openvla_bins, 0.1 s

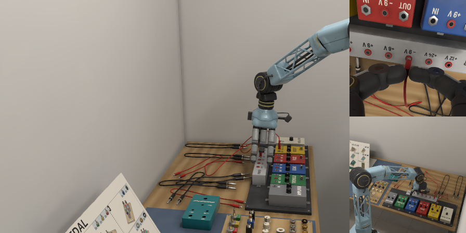R 344 130 1769, -4 94 33, -16 32 -93, 2, tips 0 -14 159, 30 95 176, 0 11 160, -30 95 176. Base. Camera 722, -5 -96 -27

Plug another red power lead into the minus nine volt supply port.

127 130 128 128 128 128 1 128 128 128 128 128 128 128 128 128 128 128 128 128 128 128
